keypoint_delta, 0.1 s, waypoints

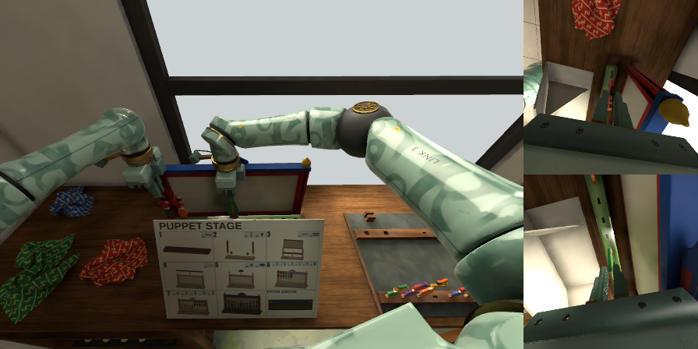R -91 465 394, 0 100 0, -2 0 100, 10. L -299 440 389, 0 100 0, -2 0 100, 11. Base. Camera 689, 0 69 72, 100 0 0

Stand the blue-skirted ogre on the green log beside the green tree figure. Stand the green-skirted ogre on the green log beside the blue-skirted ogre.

R536431516503499506496499496 L562466477494501500505501501 B500500500
